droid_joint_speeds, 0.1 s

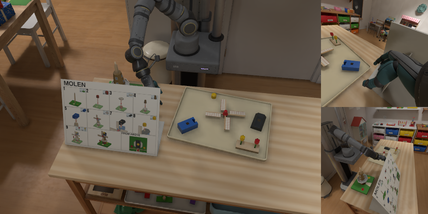R joints 69 39 57 98 17 40 -37, 524 -62 149, -9 49 -87, 98 18 0, 36, tips 13 6 104, 12 73 105, 5 36 62. Torso joints 498. Base. Camera 1363 127 1055, -65 -15 -75, -17 98 -5

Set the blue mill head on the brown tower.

[-0.78, 0.35, -0.25, -0.34, -0.40, 0.00, -0.10, 0.55, 0.000, 0.000, 0.000, 0.000, 0.000, 0.000, 0.000, 0.000, 0.000, 0.000, 0.000, 0.000, 0.00]
